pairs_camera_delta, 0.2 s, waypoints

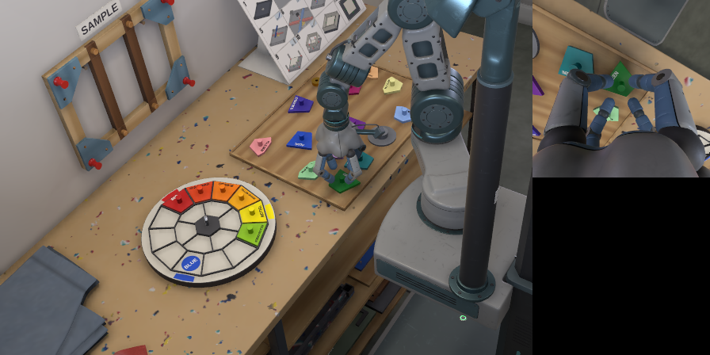R 182 -16 1842, 13 68 72, -82 48 -31, 42, tips 0 -31 157, 30 0 157, 0 30 157, -30 0 157. Base. Camera 1388, -13 -68 -72

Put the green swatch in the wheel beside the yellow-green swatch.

position x=+2 y=+5 z=+5 grip=-15 thumb thumb_x=+0 thumb_y=+11 thumb_z=+0 index index_x=-11 index_y=+0 index_z=+0 middle middle_x=+0 middle_y=-11 middle_z=+0 ring ring_x=+11 ring_y=+0 ring_z=+0 | base forward=+1 left=+0 turn_left=+0.0
